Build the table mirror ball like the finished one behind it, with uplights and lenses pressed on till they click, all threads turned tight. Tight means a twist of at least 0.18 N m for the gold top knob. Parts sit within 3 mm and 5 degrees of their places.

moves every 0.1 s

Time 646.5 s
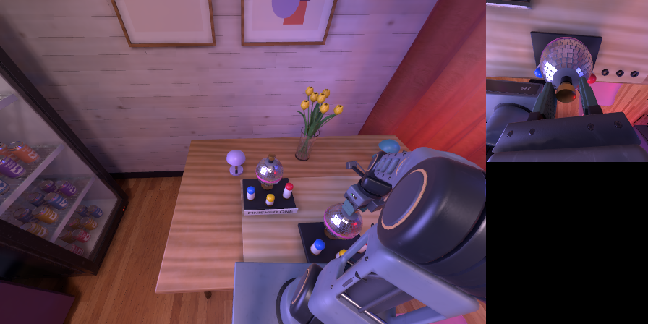C546 R591634324501600500593499537039e547537267

R500500500499446500500
R500500500500446501500
R500500500500446501500
R500500500499446500500
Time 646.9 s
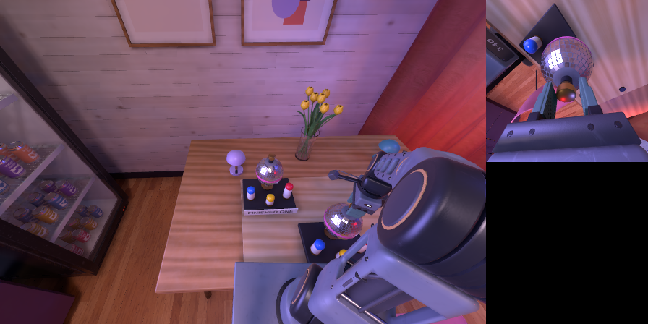C546 R591634324501600500535500594039e547537267

R500500500499445500500
R500500500500445501500
R500500500500446501500
R500500500499446500500
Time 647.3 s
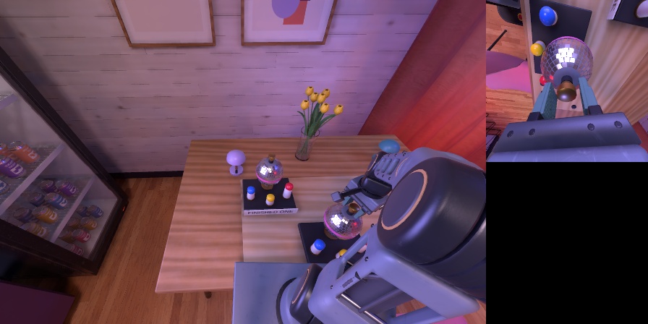C546 R591634324501600500454500589039e547537267

R500500500499446500500
R500500500500446500500
R501500500500446500500
R500500500499445500500
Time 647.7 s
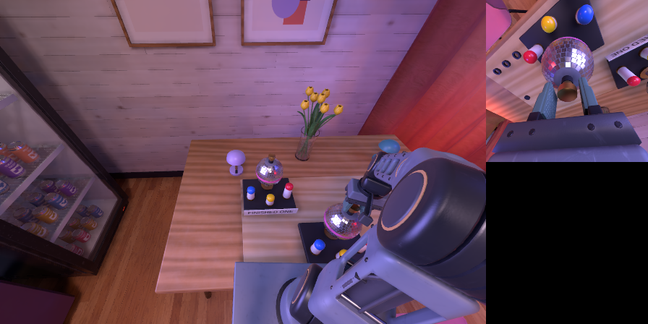C546 R591634324501600500403501526039e547537267

R500500500499445500500
R500500500499446501500
R500500500500446501500
R500500500500446500500
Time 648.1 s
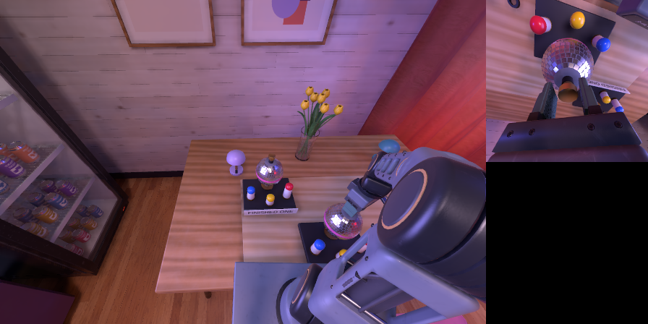C546 R591634324500600500416500445039e547537267

R500499500500446500500
R500499500499445500500
R500500500499445500500
R500500500500446500500
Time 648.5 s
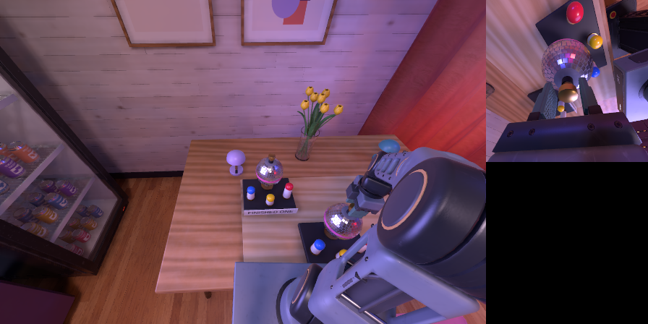C546 R591634324501600500485500401039e547537267

R500500500500446501500
R500500500499446501500
R500500500500454500500
R500500500500476500500
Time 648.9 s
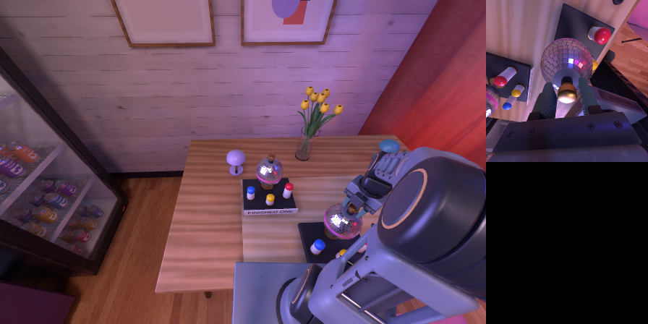C546 R591634324500600500559500419039e547537267

R500500500500493500500
hold
R500500500500501500461
R500500500500501500500
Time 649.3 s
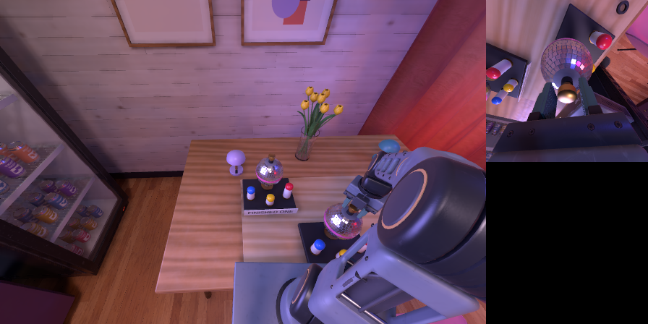C546 R591634324500600500563500423039e547537267

R500500500
hold
hold
hold
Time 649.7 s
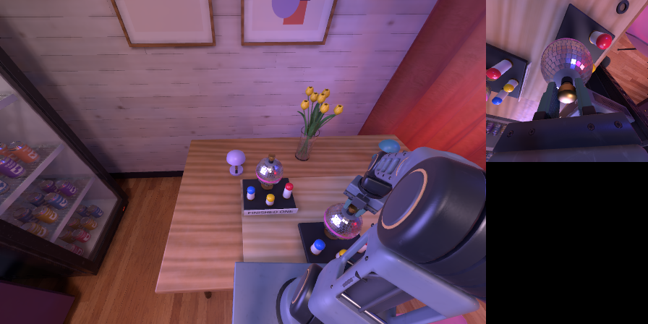C546 R591634324500600500563500423029e547537267

R500500500500509500500
R500500500500530500500
R500500500500547500500
R500500500501553499500
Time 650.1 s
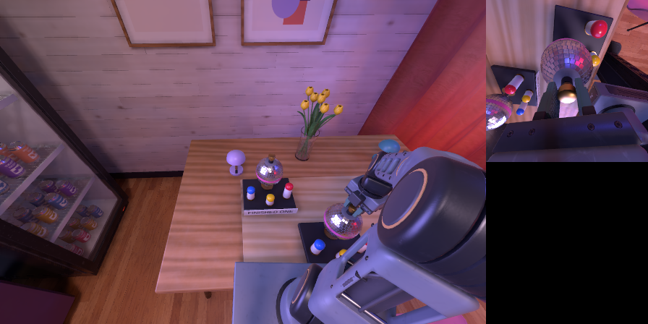C546 R591634324500600500527500404028e547537267

R500500500501554499500
R500500501501554499500
R500500501501555500500
R500500501501555499500
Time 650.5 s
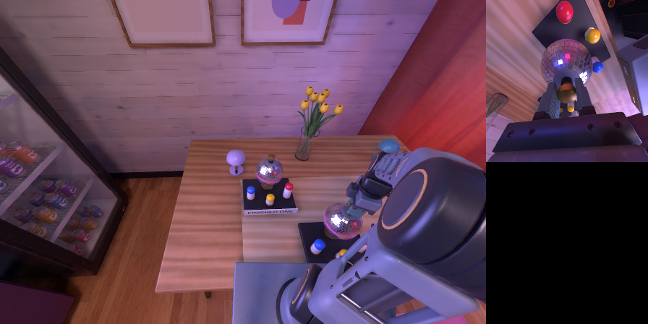C546 R591634324500600500447500415028e547537267

R500500502501554499500
R500500502501554499500
R501500502501554499500
R501500502501554499500
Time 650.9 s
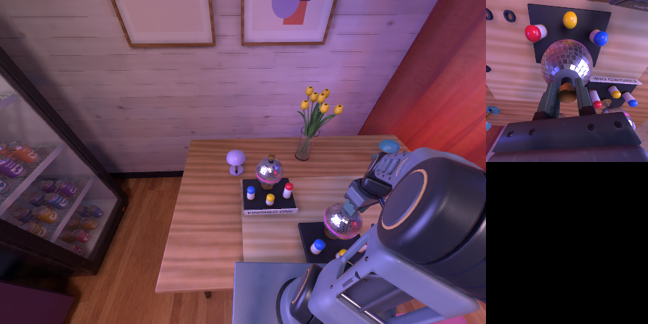C546 R591634324500600499402500482028e547537267

R501500502501555498500
R502500502501555498500
R502500502501554498500
R502500502501554498500
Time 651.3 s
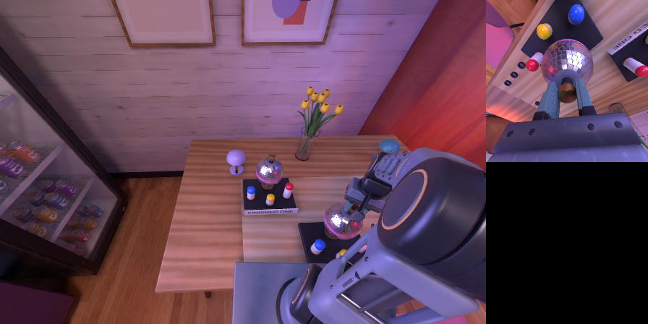C546 R591634324500600500421500561028e547537267

R502500502500554498500
R503500502500554498500
R503500502500554498500
R503500501500554498500
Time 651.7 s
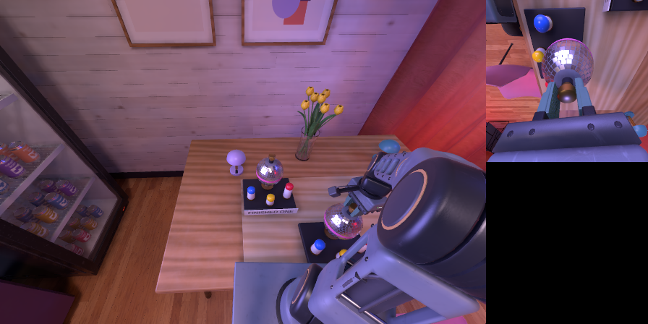C546 R591634324500600500492500600029e547537267

R503500501500555499500
R503500501500554499500
R503500500500554499500
R503500500500555499500
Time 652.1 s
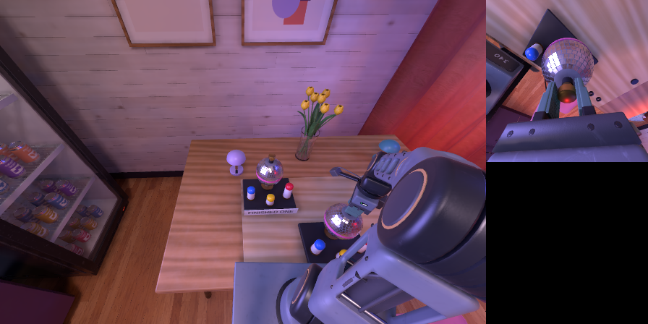C546 R591634324500600500568500573028e547537267

R502500500500555499500
R502500499500554499500
R502500499500549499500
R500500500500498500500
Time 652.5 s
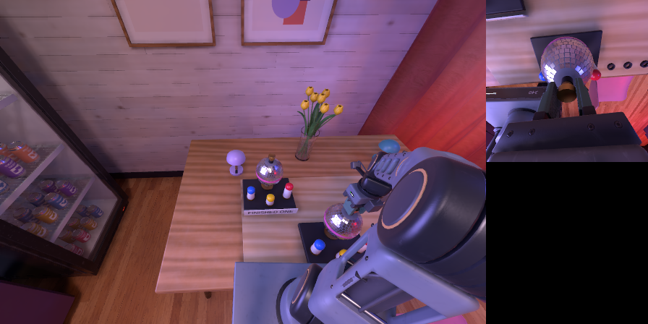C546 R591634324500600499600500504029e547537267

hold
hold
hold
hold
R500500500500498500515
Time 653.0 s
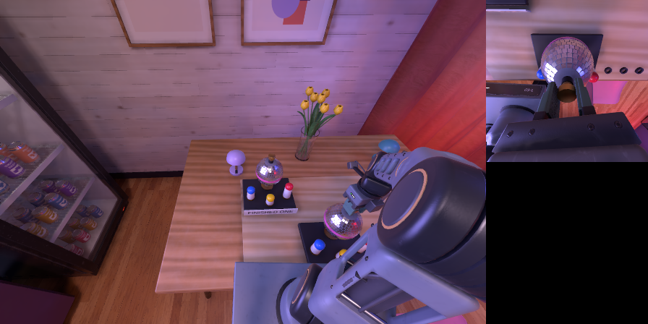C546 R591634324500600500598500521028e547537267

hold
R500500500500499500500
hold
hold
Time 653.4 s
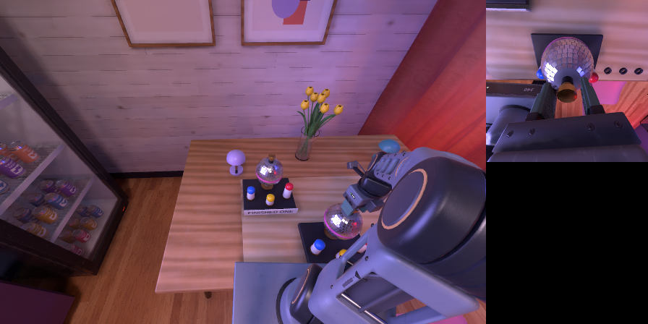C546 R591634324500600500598500522043e547537267

R500496500
R500490500
R502482500
R504474499
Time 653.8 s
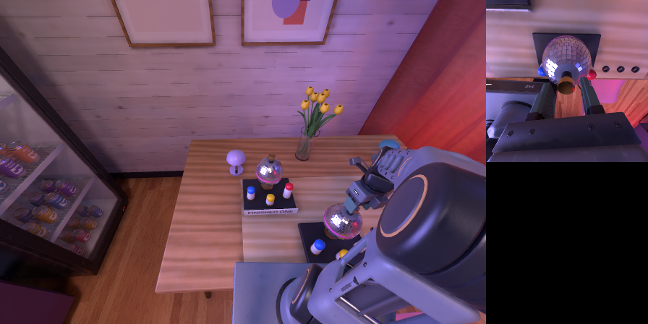C546 R591628324500600500597500522043e545537265

R512474496
R522478493
R530482491
R533484490
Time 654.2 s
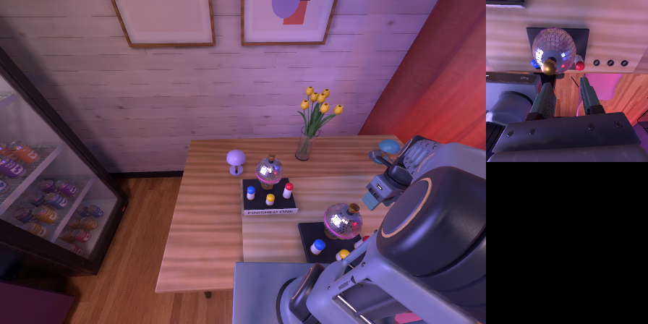C546 R602618320500600500597500522043e545537264

R527487492
R517492495
R508496498
hold
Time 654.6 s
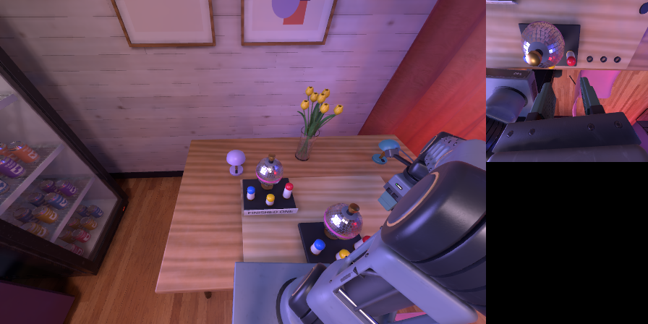C546 R608615318500600500597500522043e547537265

hold
R500500500
hold
hold
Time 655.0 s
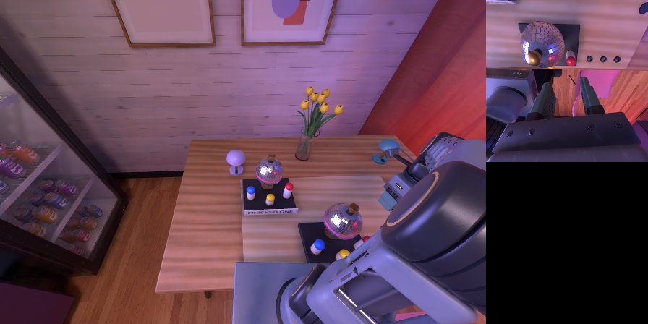C546 R608615318500600500597500522043e547537265

hold
hold
hold
hold
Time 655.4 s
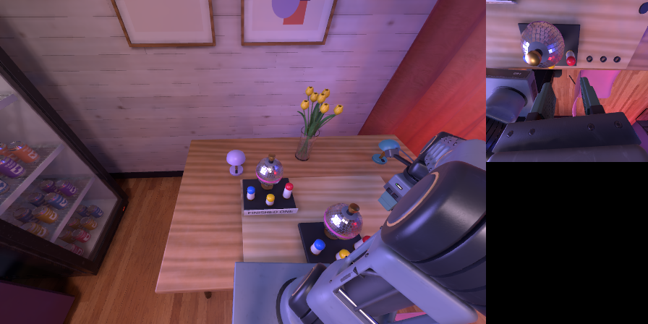C546 R608615318500600500597500522043e547537265

done
